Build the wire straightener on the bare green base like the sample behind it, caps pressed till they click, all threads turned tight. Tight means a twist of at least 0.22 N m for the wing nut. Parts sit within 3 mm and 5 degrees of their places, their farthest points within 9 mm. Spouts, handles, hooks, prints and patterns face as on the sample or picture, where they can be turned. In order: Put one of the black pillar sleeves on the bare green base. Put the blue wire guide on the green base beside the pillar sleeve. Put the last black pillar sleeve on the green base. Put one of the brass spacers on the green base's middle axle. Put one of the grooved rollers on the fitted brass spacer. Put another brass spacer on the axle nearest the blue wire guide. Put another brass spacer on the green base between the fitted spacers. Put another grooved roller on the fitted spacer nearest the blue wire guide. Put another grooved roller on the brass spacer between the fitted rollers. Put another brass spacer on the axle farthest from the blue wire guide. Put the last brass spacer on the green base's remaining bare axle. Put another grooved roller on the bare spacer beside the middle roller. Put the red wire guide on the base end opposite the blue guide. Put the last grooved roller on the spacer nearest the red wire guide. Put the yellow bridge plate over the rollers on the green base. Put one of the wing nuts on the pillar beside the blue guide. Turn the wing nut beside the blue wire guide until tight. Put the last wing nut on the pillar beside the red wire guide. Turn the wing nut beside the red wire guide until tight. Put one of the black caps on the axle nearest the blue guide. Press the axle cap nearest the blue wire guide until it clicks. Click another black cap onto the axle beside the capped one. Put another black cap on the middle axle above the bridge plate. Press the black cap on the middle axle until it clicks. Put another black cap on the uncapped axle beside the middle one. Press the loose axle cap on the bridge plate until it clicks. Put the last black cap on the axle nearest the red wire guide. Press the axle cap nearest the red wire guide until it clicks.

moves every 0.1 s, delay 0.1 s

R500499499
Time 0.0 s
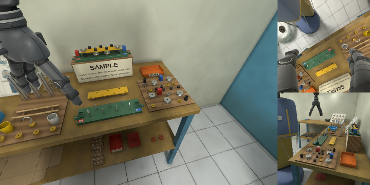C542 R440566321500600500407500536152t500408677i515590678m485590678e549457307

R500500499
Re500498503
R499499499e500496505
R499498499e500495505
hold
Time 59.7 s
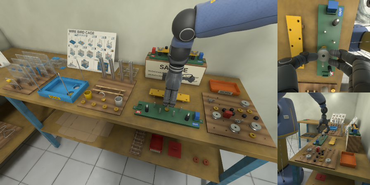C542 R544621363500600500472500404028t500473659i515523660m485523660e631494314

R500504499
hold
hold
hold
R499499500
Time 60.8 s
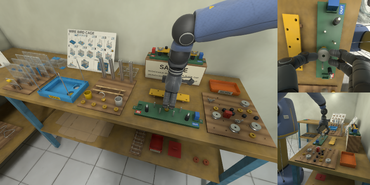C542 R544623363500600500472500404028t500473659i515523660m485523660e632496314

R499504500
R499504499
R499505499
R499505500
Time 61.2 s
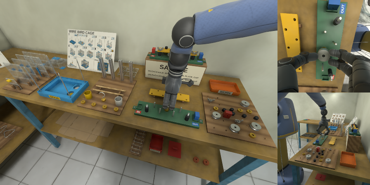C542 R544625363500600500473500404028t500473659i515523660m485523660e632498315

R499504500
R499504499
R499504500
R499505500
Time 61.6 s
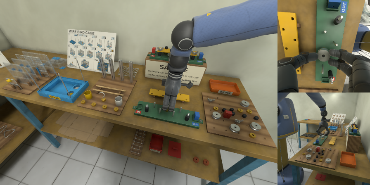C542 R544628363500600500472500404028t500473659i515523660m485523660e632499316

R499505500
R499505500
R499504500
R499504500
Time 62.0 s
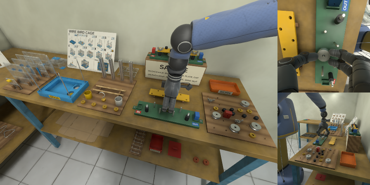C542 R544631363500600500473500404028t500473659i515523660m485524660e632501317

R499504500
R499504500e500503502
R499503500e500502501
Re500502501
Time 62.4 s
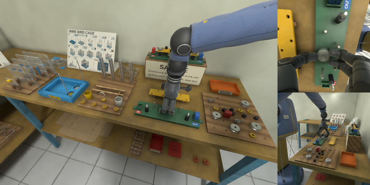C542 R544633364500600500473500404028t500473659i515523660m485524660e632502318

R499499500
hold
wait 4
R499499499i500489496
Rt500506497i500495498m500495498
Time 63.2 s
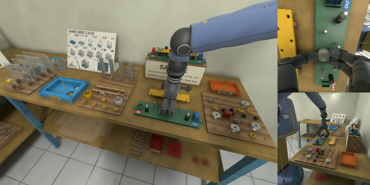C542 R544633364500600501472501404028t500473659i515523660m485524660e632501318

R499498499t500499500i500501500m500501500
Rt500498500i500502500m500502500
R500496499t500497500i500503500m500503500
R501487499t500497500i500505500m500504500
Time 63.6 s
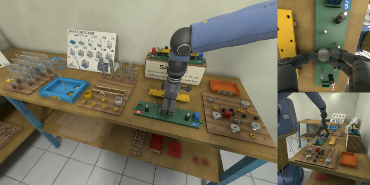C542 R544632363500600500472500404031t500471659i515525661m485525661e632501317

R506479497
R520477490500499500500t500499500i500502500
R535480483499498500500t500501500
R548486479499497500500t500501500e539493462
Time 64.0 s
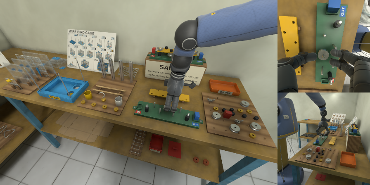C542 R551625361500600501473501404036t500469659i515528661m485528661e640497308

R555493477500497500500e542496458
R556497476500497499500e544501456
R556498475500497499500e542505455
R556499475499497499500e541507453
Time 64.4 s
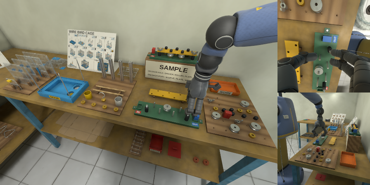C542 R574622351500600501478501402035t500470659i515528661m485528661e658496289

R556498476499497499500e539507451
R556499475499497499500e536509450
R556498476500497499500e534510447
R556499476500497499500e532512446
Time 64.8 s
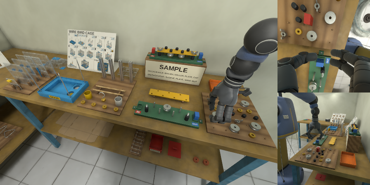C542 R601622339499600500483500401035t500470659i515528661m485528661e674499267

R557499476500497499500e529514446
R557501476500497499500e526516447
R554504477500497499500e523519451
R546512480499497499500e519521461
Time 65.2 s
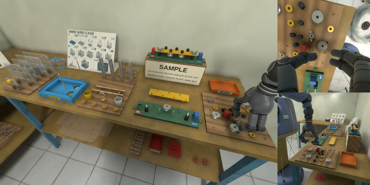C542 R626623329499600501488500401035t500470659i515528661m485528661e686506244

R535518485e514521474
R519520492500499498500e508516489
R506518497
R499511500
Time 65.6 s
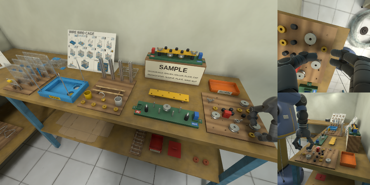C542 R636632325500600500490500401035t500470659i515528661m485528661e689513238

R498504500
hold
R499499499
hold
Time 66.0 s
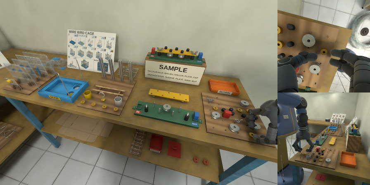C542 R636633325500600500490500401035t500470659i515528661m485528661e690513238

hold
R499501500t500504500i500495500m500495500
R500504500t500505500
R500506499i500494500m500494500
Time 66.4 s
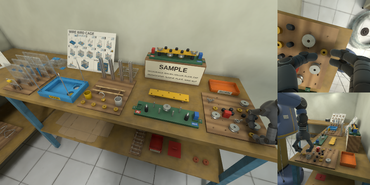C542 R636634325500600500490500401029t500473659i515525661m485525661e690514239

R500506499t500503500
R499505499t500499499i500498499m500498499
R499505500t500504497i500495497m500495497
R498506500t500500499i500499499m500499499
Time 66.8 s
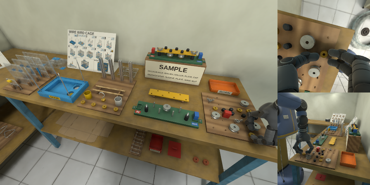C542 R636637325500600500490500401023t500476658i515521659m485521659e690515239

R499505499t500504499i500496499m500496499
R499502499t500500502i500502502m500502502
Ri500502501m500502501
hold
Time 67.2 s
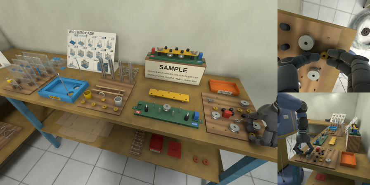C542 R636639325500600500490500401020t500478658i515520660m485520660e690516240

hold
Rt500505500i500495500m500495500
Ri500495500m500495500
Rt500505500i500495500m500495500
Rt500504500i500495500m500495500
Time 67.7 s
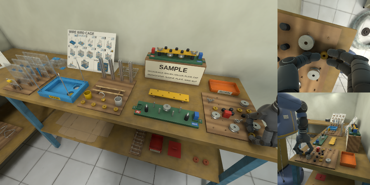C542 R636639325500600500490500401013t500481659i515517660m485517660e690516240

Rt500499500i500495500m500499500
Rt500500499i500499499m500499499
Rt500503497i500497498m500497498
Rt500505497i500498498m500496498
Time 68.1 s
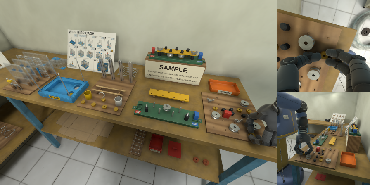C542 R636639325500600500490500401011t500481659i515515660m485516660e690516240

R499494499
R498484499t500506497i500496498m500495498
R496472501500501500500e497487494
R491461504500502500500e494480497
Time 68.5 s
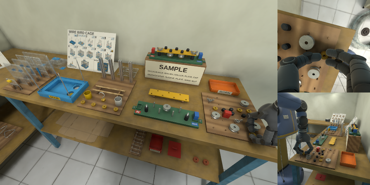C542 R636635325500600500490500401011t500482658i515515660m485516660e690513238

R481457508500503500500m500494497e490477506
R467461513499504500500t500506497i500495497e486476520
R456471519499504500500t500507497i500494497m500493497e482477533
R449483523499505500500t500508496e480481542
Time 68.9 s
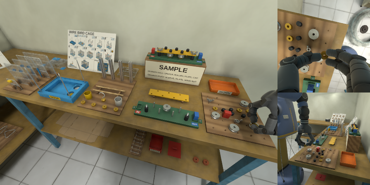C542 R626619330500600500485500401011t500482658i515515660m485516660e683503246

R447492524500505500500e478485546
R446497523500505500500e476489548
R445498523500505501500m500493496e475492547
R445499523500505501500e473494547
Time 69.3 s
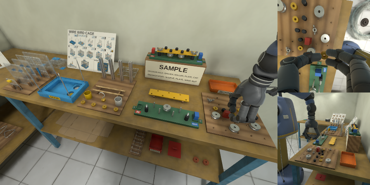C542 R604616340501600500477500403011t500482659i515515660m485516661e672496268

R445499524500505501500e471495546
R445499523501504501500e470497544
R446500523501504501500e468500544
R446501523501505501500e467501543
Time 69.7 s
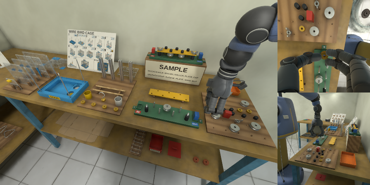C542 R581616350501600500471500404011t500482659i515515660m485516660e657492288

R450506521500505501500e469504540
R459511518500504501500e474508534
R473515511
R488516504501501500500
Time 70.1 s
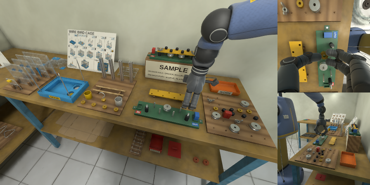C542 R562620359500600499465499406011t500482659i515515660m485516660e645495303

R497513500
R500507499
hold
hold
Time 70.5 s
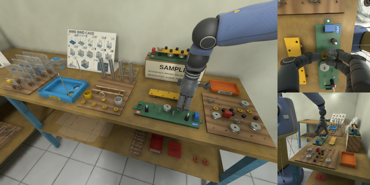C542 R561625359500600500464500407011t500482659i515515660m485516660e645497305

R498499500
hold
hold
R500500499
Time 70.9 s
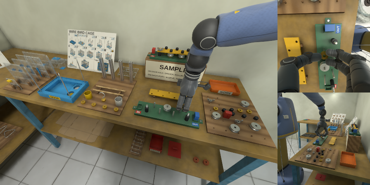C542 R561625359500600500464500407011t500482659i515515660m485516660e645497305

R500501499
R499503499
R498504499
R499504499
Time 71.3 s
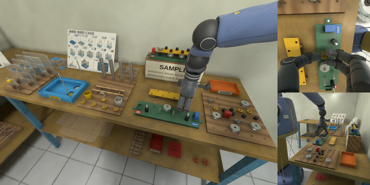C542 R561627359500600500464500407011t500482659i515515660m485516660e645498305

R499504499
R499504499
R499504499
R499504500
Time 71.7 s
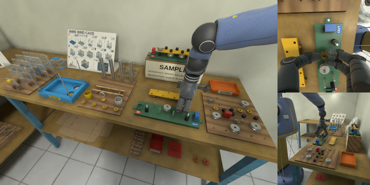C542 R561629359500600500464500407010t500482659i515515660m485515660e645500306

R499504500
R499504500
R499504499
R499504499
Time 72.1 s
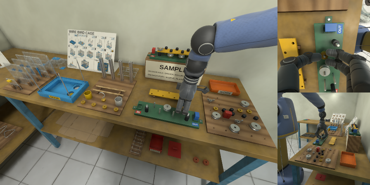C542 R561631359500600500464500407010t500482659i515515660m485515660e645501307

R499504500
R499504500
R499504499
R499505499
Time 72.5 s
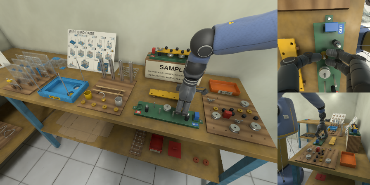C542 R561633359500600500464500407010t500482659i515515660m485515660e645503308

R499505500
R499504500
R499503499
R499504499e501504501
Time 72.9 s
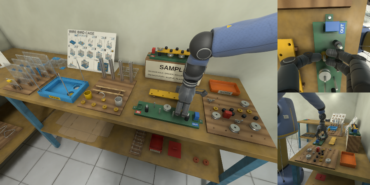C542 R561635359500600500464500407010t500482659i515515660m485515660e645505309

R499505500e501503501
R499504500e501504501
R498504500e502506502
R498503499e502505501
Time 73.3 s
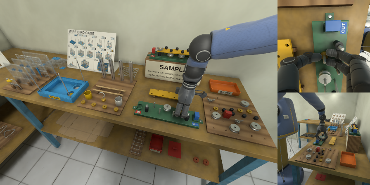C542 R561637359500600500464500407010t500482658i515515660m485516660e645505310

R499499500
R499499499
hold
hold
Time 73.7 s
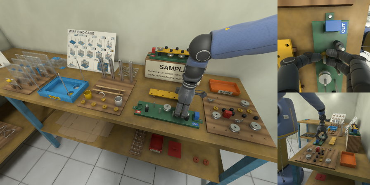C542 R561637359500600500464500407010t500483658i515515660m485516660e645505309

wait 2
Rt500505497i500495497m500494497
R499498499t500502499i500498499m500498499
Rt500499500i500501500m500501500
R499496500t500498500i500502500m500502500
R499487500t500496500i500504500m500504500
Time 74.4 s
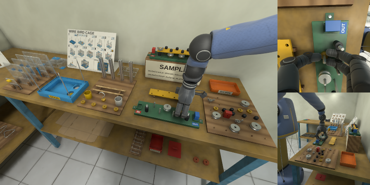C542 R561637359500600500464500407012t500482658i515516660m485516660e645505309

R499477500500501500500t500495500i500506500m500505500
R504467499500505500500
R513463499500510500500e512482478
R532473500500516500500e522490472
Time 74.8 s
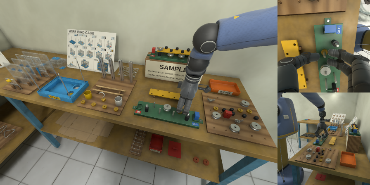C542 R566623359500600500455500411022t500477658i515521660m485521660e648498303

R549489501500521500500e532503468
R558499501499523500500e536511467
R560499501500524500500e533511467
R558499501500524499500e531511468
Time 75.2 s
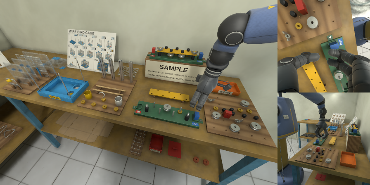C542 R590622360499600500427499431022t500477658i515522660m485521660e661500288

R557498500500524499500e528511469
R558499500500524499500e525511470
R558499500500523499500e523511470
R558499500500523499500e521512472
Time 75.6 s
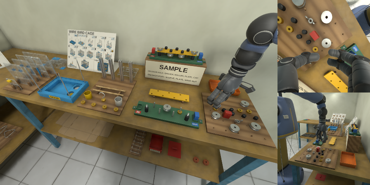C542 R612622360499600500410499457022t500477658i515522660m485521660e673505275

R558498501500524499500e519512474
R558498501500524499500e517511475
R558499501500524499500e515511477
R558498501500523499500e513511480
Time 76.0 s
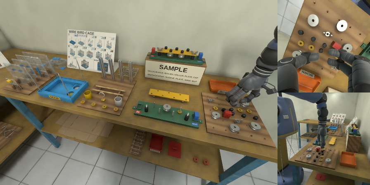C542 R638622360499600500400499491022t500477658i515522660m485521660e680509263

R554500501500522499500e511511484
R540511500500518498500
R524522500500512498500
R510524500500506499500
